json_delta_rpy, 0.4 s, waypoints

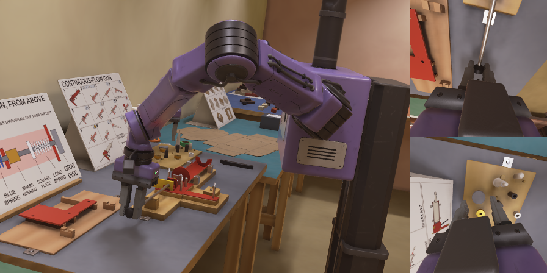R 523 -562 58, 4 -24 -97, -99 -16 0, 52. L 465 225 46, 5 0 -100, -98 19 -5, 23. Base. Camera 228 1367 492, 7 -98 -21, -99 -10 12

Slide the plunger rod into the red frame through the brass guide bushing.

{"right": {"position": {"x": -0.1, "y": 0.1, "z": 0.2}}, "left": {"position": {"x": -1.0, "y": 5.3, "z": 0.1}, "rotation": {"roll": -0.9, "pitch": -5.3, "yaw": 0.3}, "grip": 0.00}}
